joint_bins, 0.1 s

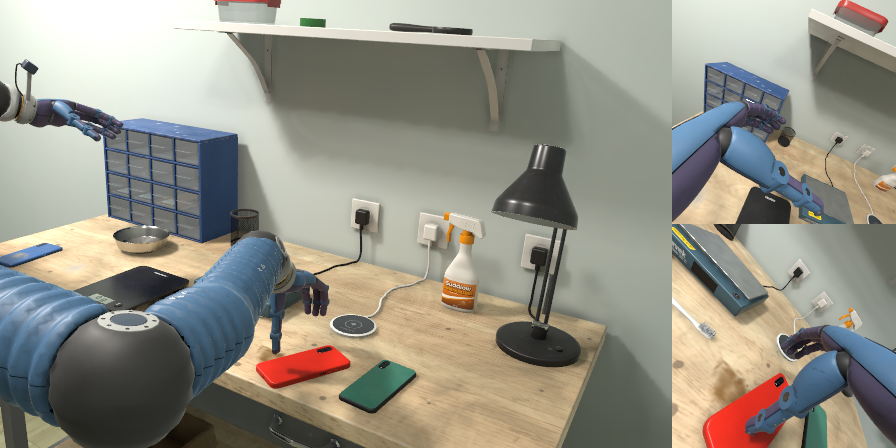R joints 91 93 -98 121 56 -41 39, 601 -558 65, 19 -1 -98, 98 7 19, 115, tips 16 -23 140, 23 107 142, 6 107 142, -11 108 138. L joints 85 37 -66 134 -148 87 -35, 618 -34 370, 50 -76 -42, -84 -55 0, 116, tips 15 27 139, 23 -111 142, 6 -111 142, -11 -111 137. Torso joints 390. Camera -272 -1146 611, 82 48 -30, 52 -85 5

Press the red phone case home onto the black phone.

127 128 129 124 150 136 99 255 128 128 128 128 128 128 128 128 128 128 128 128 128 128 128 128 128 128 128 255 128 128 128 128 128 128 128 128 128 128 128 128 128
